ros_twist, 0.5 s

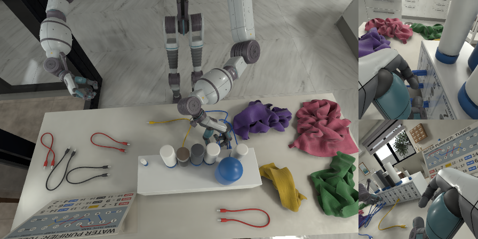R 474 -482 182, 8 90 -43, 99 -1 17, 11, tips 24 36 133, 26 81 135, 9 54 93. L 786 105 86, 61 4 -79, 8 -100 1, 8, tips 24 -38 133, 26 -78 136, 9 -54 93. Base. Camera 1049 -53 970, -43 -2 -90, 6 100 -5

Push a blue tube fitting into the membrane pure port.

right_twist: {linear: {x: 0.000, y: 0.000, z: 0.000}, angular: {x: 0.00, y: 0.00, z: 0.00}}
right_gripper: {position: 0.011}
right_thumb: {thumb_x: 0.000, thumb_y: 0.000, thumb_z: 0.000}
right_index: {index_x: 0.000, index_y: 0.000, index_z: 0.000}
right_middle: {middle_x: 0.000, middle_y: 0.000, middle_z: 0.000}
left_twist: {linear: {x: 0.000, y: 0.000, z: 0.000}, angular: {x: 0.00, y: 0.00, z: 0.00}}
left_gripper: {position: 0.000}
left_thumb: {thumb_x: 0.000, thumb_y: -0.009, thumb_z: 0.000}
left_index: {index_x: 0.001, index_y: 0.015, index_z: 0.000}
left_middle: {middle_x: 0.000, middle_y: 0.000, middle_z: 0.000}
cmd_vel: {linear: {x: 0.000, y: 0.000}, angular: {z: 0.000}}
